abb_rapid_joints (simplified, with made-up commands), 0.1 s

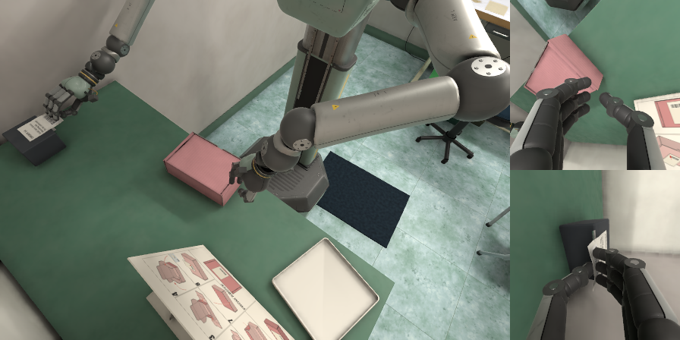R joints 50 55 -93 56 23 0 91, 742 -525 866, 94 2 -35, 35 0 94, 0, tips 0 -8 145, 23 6 147, 0 8 147, -23 7 146. L joints 89 40 -107 93 -54 9 14, 571 135 922, 5 -37 -93, 64 72 -25, 12, tips 0 16 145, 23 -14 147, 0 -14 147, -23 -14 147. Torso joints 796. Base. Camera 867 364 1577, -46 -30 -84, -63 78 7
T_ROB_R: MoveAbsJ [49.8,55.3,-93.2,56.0,22.8,0.2,91.5], v10, fine, tool0;
T_ROB_R: g_MoveTo 0.0;
T_ROB_R: Set_thumb [0.0,-8.2,144.6];
T_ROB_R: Set_index [23.0,5.8,146.6];
T_ROB_R: Set_middle [0.0,7.7,147.3];
T_ROB_R: Set_ring [-23.0,6.5,146.2];
T_ROB_L: MoveAbsJ [89.4,40.2,-107.0,92.7,-53.5,9.5,14.2], v10, fine, tool0;
T_ROB_L: g_MoveTo 12.2;
T_ROB_L: Set_thumb [0.0,15.7,144.6];
T_ROB_L: Set_index [23.0,-14.4,146.8];
T_ROB_L: Set_middle [0.0,-14.2,146.7];
T_ROB_L: Set_ring [-23.0,-14.1,146.6];
Set_torso [795.6];
Set_base [0.0,0.0,0.0];

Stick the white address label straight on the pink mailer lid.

T_ROB_R: MoveAbsJ [50.0,60.0,-93.2,63.4,23.0,-2.4,89.9], v300, fine, tool0;
T_ROB_R: Set_thumb [0.0,-3.5,142.7];
T_ROB_R: Set_index [23.0,3.0,145.5];
T_ROB_R: Set_middle [0.0,0.7,144.3];
T_ROB_R: Set_ring [-23.0,3.1,144.5];
T_ROB_L: MoveAbsJ [89.6,39.3,-107.3,91.8,-53.7,9.9,12.8], v40, fine, tool0;
T_ROB_L: g_MoveTo 12.4;
T_ROB_L: Set_thumb [0.0,15.4,144.8];
T_ROB_L: Set_index [23.0,-13.9,146.9];
T_ROB_L: Set_middle [0.0,-14.5,146.7];
T_ROB_L: Set_ring [-23.0,-14.2,146.2];
Set_base [-0.1,0.1,0.0];
